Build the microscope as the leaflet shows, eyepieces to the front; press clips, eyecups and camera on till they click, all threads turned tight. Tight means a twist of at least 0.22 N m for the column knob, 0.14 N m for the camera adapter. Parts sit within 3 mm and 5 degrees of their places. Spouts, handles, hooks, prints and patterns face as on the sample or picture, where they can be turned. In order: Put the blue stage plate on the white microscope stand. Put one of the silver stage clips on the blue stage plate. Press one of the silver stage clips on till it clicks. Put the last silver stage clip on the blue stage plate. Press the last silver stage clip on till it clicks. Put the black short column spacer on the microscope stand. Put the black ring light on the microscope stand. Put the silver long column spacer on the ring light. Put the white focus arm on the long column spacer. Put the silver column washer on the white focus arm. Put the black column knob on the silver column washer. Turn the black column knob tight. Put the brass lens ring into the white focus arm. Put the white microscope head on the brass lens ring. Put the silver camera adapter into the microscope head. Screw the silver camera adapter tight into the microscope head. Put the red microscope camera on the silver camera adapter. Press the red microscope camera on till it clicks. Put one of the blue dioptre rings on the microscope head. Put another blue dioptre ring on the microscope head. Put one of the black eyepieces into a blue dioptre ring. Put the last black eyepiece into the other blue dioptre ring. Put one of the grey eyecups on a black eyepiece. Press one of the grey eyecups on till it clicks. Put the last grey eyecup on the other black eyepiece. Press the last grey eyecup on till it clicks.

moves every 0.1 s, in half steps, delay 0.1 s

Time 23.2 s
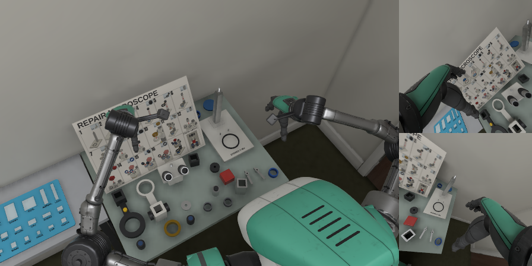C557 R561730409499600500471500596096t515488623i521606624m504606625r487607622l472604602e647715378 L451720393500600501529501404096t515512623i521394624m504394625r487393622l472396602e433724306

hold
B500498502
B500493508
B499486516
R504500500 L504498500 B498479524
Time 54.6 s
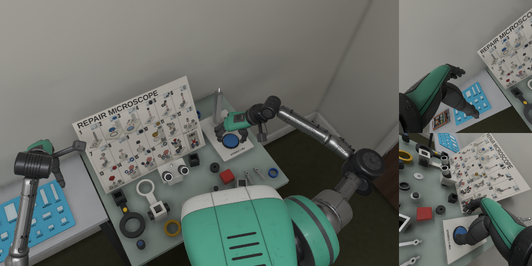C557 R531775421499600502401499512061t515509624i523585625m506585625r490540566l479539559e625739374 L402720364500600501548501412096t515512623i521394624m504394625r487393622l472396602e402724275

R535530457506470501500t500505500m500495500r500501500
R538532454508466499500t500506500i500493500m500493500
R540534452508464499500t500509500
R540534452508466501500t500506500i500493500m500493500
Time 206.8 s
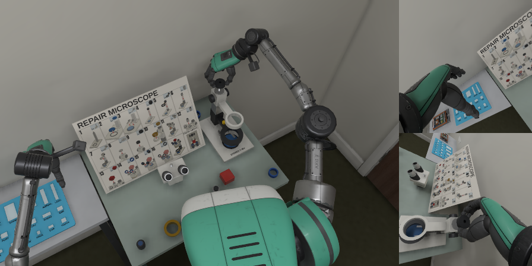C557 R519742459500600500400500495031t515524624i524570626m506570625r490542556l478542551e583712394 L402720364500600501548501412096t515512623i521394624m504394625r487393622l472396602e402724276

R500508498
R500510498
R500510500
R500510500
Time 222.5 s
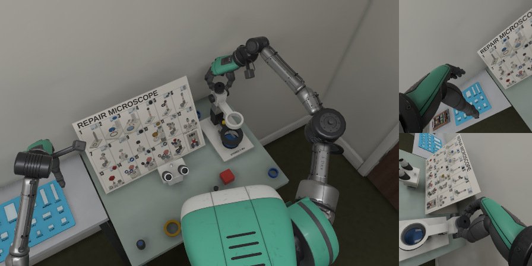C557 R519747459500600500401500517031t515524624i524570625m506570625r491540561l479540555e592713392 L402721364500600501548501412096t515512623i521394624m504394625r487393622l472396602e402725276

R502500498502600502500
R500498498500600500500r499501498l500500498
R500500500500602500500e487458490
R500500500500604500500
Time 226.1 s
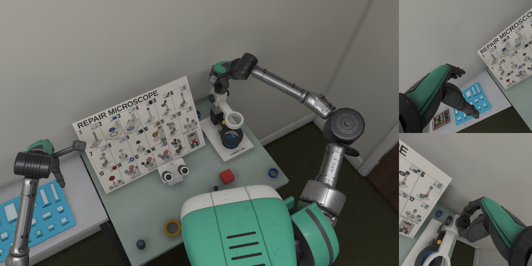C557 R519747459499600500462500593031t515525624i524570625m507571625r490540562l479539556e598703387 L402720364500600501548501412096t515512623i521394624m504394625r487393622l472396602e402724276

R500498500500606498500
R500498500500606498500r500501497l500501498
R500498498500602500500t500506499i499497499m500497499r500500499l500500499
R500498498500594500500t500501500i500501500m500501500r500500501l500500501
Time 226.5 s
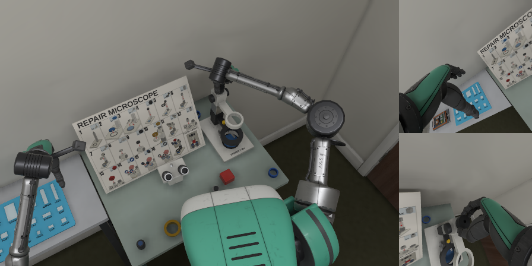C557 R519747459499600500538501593031t516524624i524570625m507570625r490540559l479540554e582697389 L402721364500600501548501412096t515512623i521394624m504394625r487393622l472396602e402724276

R500498498500566498500t500499500
R500498498500520498500t500499500i500502500m500502500
R502498498500472500500t500498500i500502500m500502500
R504498501500430500500i500502500m500503500
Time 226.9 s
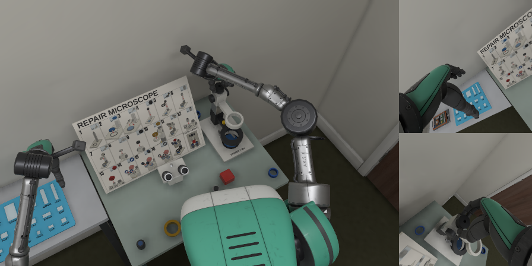C557 R518747459500600500575500566034t516523624i524572625m507572625r491540560l479540554e568699390 L402721364500600501548501412096t515512623i521394624m504394625r487393622l472396602e402724276

R502500498500404500500e597498492
R502500498500396500500
R500500498500394502500t500499500r500500501l500500501
R500500500500394502500t500498500r500500502l500499502e583534489
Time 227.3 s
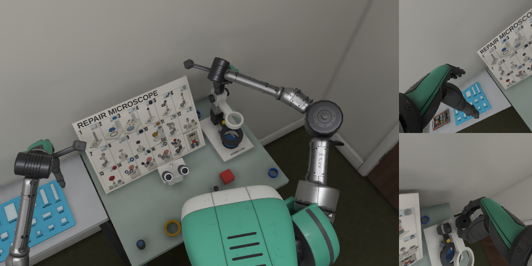C557 R519747459500600500523500597038t516521624i524574625m507575625r491540560l479540554e586699389 L402720364500600501548501412096t515512623i521394624m504394625r487393622l472396602e402724276

R500500500500394502500t499498500i500501500l501499503
R500498500500396502500r500500502
R502498500502398502500r500500502l500500502
R502498500502400502500r500500502l500500502e503530509
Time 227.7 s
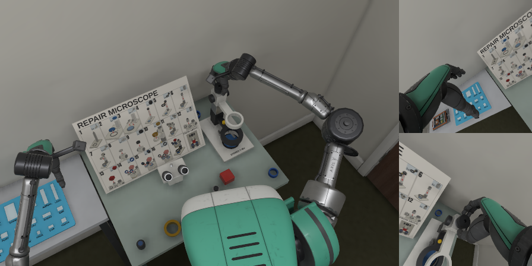C557 R519747459500600499449501586040t515519624i524574625m507575625r491540562l479539557e599707388 L402720364500600501548501412096t515512623i521394624m504394625r487393622l472396602e402724276

R502500502500400502500r500500502
R500498502500396502500r500500502
R500500500500404502500t500504500i500497500m500496500l500500501
R498500500502434502500t500505500i500496500m500495500
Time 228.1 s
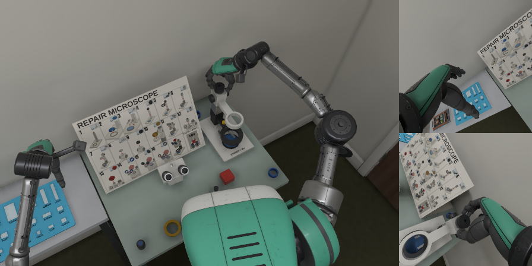C557 R519747459500600500404500529041t515519624i524575625m507575625r491540565l479539559e595713391 L402720364500600501548501412096t515512623i521394624m504394625r487393622l472396602e402724276

R498500500502464500500i500496500m500495500
R502498498500484500500t500501500i500496500m500495500
Rt500499500i500496500m499500500
Rt500502500i499500500m500498499
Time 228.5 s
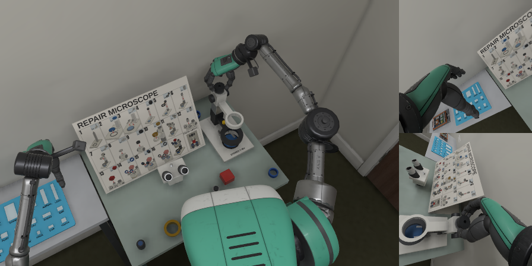C557 R519747459499600500400499495034t515522624i524571625m507571626r491540566l479539560e586715394 L402720364500600501548501412096t515512623i521394624m504394625r487393622l472396602e402724276

Rt500507499i499499500m500496499r499500499l500501499
R502500500500510498500t500508498i499498499r500500497l501500497
R500500500500536498500i500496499e538488488
R500500500500564500500m500495498r500500497l501501497
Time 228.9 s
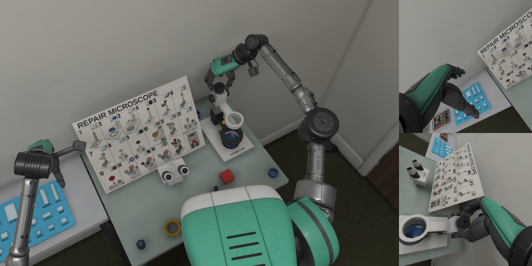C557 R519747459499600500400499498033t515523624i524571625m506571626r490540564l479539559e587715394 L402720364500600501548501412096t515512623i521394624m504394625r487393622l472396602e402724276

R502498498500584500500t501507499r500500497l501500497
R502498498500596500500t501508499m499495498e553476474
R500498498502600500500t501509499i499496499m499493498r500500497l500500498
R500498498502600500500t501510498i499495499r500500497l500500498e511464484
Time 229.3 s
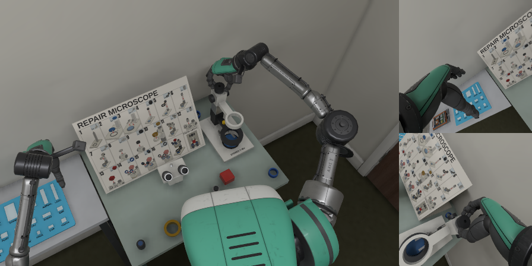C557 R519747459500600499410500544032t515524624i524570625m507571625r490540561l479539555e599711389 L402720364500600501548501412096t515512623i521394624m504394625r487393622l472396602e402725276

R500500498500602500500
R500498500500604500500i499494499r499501498l500501498e462454498
R500498500500606498500
R502498500500606498500
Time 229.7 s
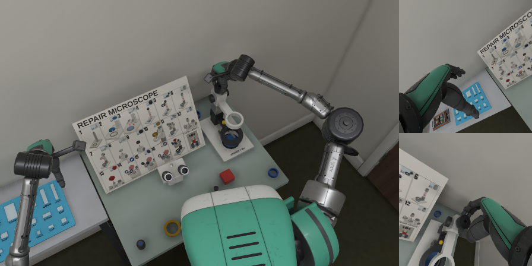C557 R519747459499600499472500596031t515524624i524571625m506571625r490540558l479540553e597703387 L402720364500600501548501412096t515512623i521394624m504394625r487393622l472396602e402725276

R502500500500606498500t501508498i499495499r500501499l500501499e407470509
R502498500500606498500t501505499i499497499m500496499
R500498498500598498500t500502500i500499500m500499500
R500498498500582500500t499501500i500501500m500501500r500499501l500499501
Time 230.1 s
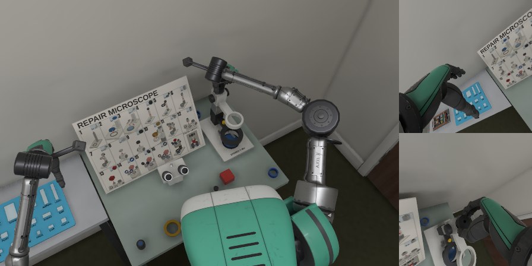C557 R519747459499600500548500588032t516523624i524570625m506570625r490541557l478541551e579697389 L402720364500600501548501412096t515512623i521394624m504394625r487393622l472396602e402724276

R500498498500538500500t499500500i500502500m500502500
R500500498500492500500t500499500i500503500m500503500
R502500498500446500500t500498500i500503500m500503500e558488493
R502500500500412500500t500498500
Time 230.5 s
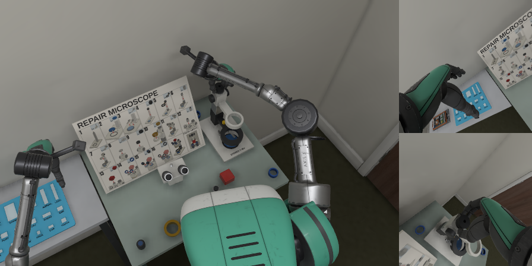C557 R518747459499600500574501567035t515522624i524572625m506572626r490540557l478540552e570698390 L402721364500600501548501412096t515512623i521394624m504394625r487393622l472396602e402724276

R502498498500396500500t500498500i500501500r500500502l501500502
R502498498500394502500t500498500r500500504l500500503e599516488
R500500498500394502500r500499504l500499503
R500498500500394502500r500501504l500500502
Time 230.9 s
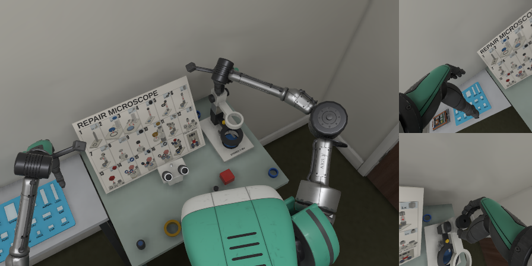C557 R519747459500600499512501599040t515520624i524574625m506575626r490540559l478540554e589699388 L402720364500600501548501412096t515512623i521394624m504394625r487393622l472396602e402724276

R500498500502396502500r500501503l501500502
R502498500502398502500r500501503
R502498500500400502500r500500502l500500502e509532508
R502498502500400502500r500500502l500500502
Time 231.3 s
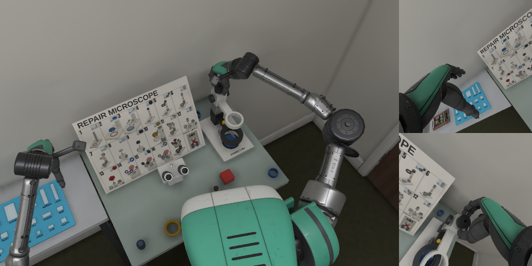C557 R519747459500600500440501580040t515519624i524574625m506575626r490541564l479540557e600708388 L402720364500600501548501412096t515512623i521394624m504394625r487393622l472396602e402725276

R500498502502398502500
R500500502500398502500t500502500i500499500m500498500l501499502
R498500500500420502500t500505500i500496500m500494500
R498500500500452502500
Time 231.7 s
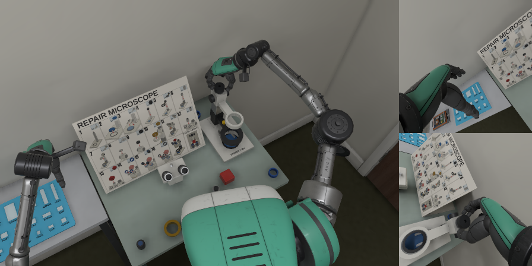C557 R519747459500600500402500518040t515519624i524574625m506574626r490541566l479539559e593713392 L402720364500600501548501412096t515512623i521394624m504394625r487393622l472396602e402724276

R500498500502502500500t500505500i500496500m500494500e502494500
R502498498500546498500t500499500i500496500m500500499e547484483
R505500497500578500500i500496500
R502500498500592500500t501504499i499499499m500495498
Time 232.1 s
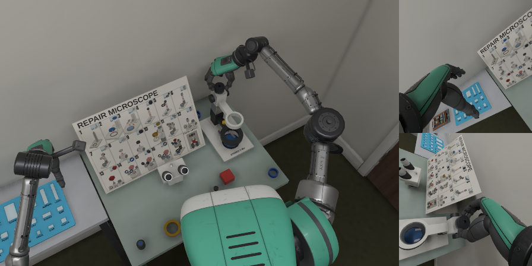C557 R519747459500600500401500514033t514522625i524570625m506570626r490541566l479539560e591713392 L402721364500600501548501412096t515512623i521394624m504394625r487393622l472396602e402725276

R502500500500600500500t501509498i499497499m500493498r500500498l500501498e541468474
R502500500502602500500t501512498i499495499m500490498r500500497l501500497
R502500500502602500500
R502500500500604500500r500500497l501500497
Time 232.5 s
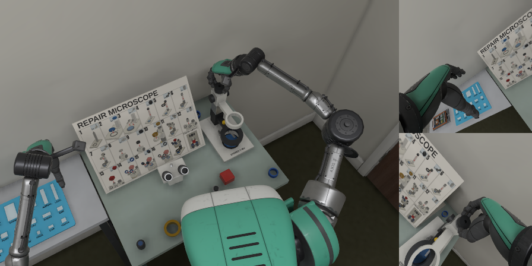C557 R519747459500600499433500575031t515524624i524570625m506571625r490541564l479539558e600707387 L402720364500600501548501412096t515512623i521394624m504394625r487393622l472396602e402724276

R502500500500606498500r500500497e449458502
R502500500500606498500l500500498
R502500498500606498500t499509498r500500497l500500498e414464506
R502500498500606498500
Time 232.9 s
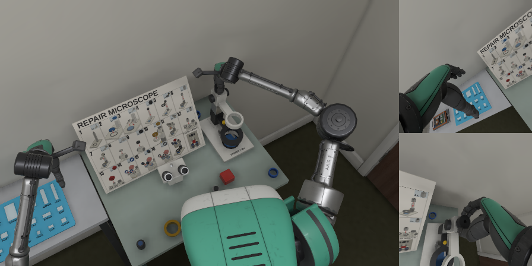C557 R518747459499600499503501600031t516525624i524570625m507571626r490540561l479539555e591699388 L402721364500600501548501412096t515512623i521394624m504394625r487393622l472396602e402724276

R502500498500600498500t499504499i499498499m500496499r500500499
R502500498500592498500t500501500i500501500m500501500r500500502l500500501e404502504
R503500496500558498500t500499500r500500502
R503498496500512498500t500499500i500502500m500502500
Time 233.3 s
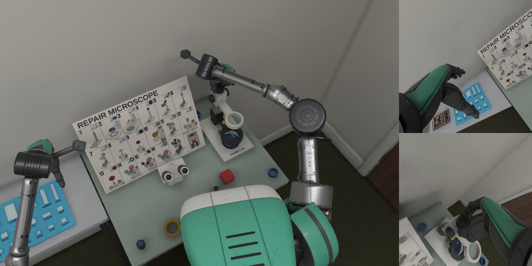C557 R518747459499600500569501572032t516523624i524570625m507571626r491540560l479539554e571697389 L402721364500600501548501412096t515512623i521394624m504394625r487393622l472396602e402725276

R502500498498462500500t500498500i500502500m500502500
R502500500498422500500t500497500i500503500m500504500
R502500500500402502500i500503500e601500490
R500498498500396502500i500502500
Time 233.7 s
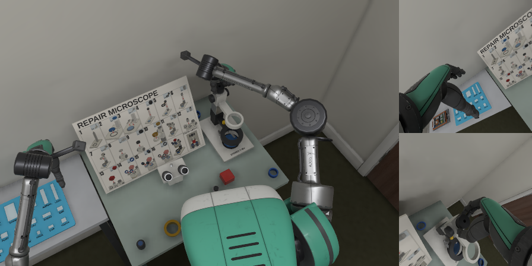C557 R519748459500600499554500584037t516521624i524573625m507574626r491540561l479539555e576697389 L402721364500600501548501412096t515512623i521394624m504394625r487393622l472396602e402724276

R500498498500394500500r500500502l500500502
R500498500502394500500t499499500m500499500r499500503e581534491
R500498500502396502500r499501503l500499502
R500498500500396502500i499500500r500500502l500500502
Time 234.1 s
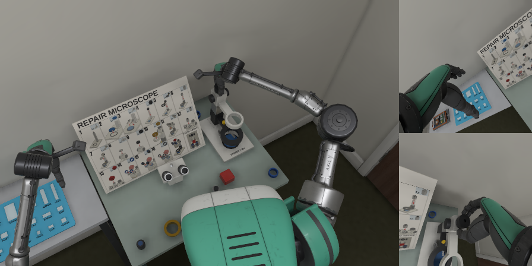C557 R519747459501600500481500598041t516520624i524575625m507576626r490540563l479539556e595701387 L402720364500600501548501412096t515512623i521394624m504394625r487393622l472396602e402725276

R502500500500398502500r500500502
R502498502500400502500l501500502
R502498502500400502500m499500499e472528520
R500498502500396502500r500500501l500500501
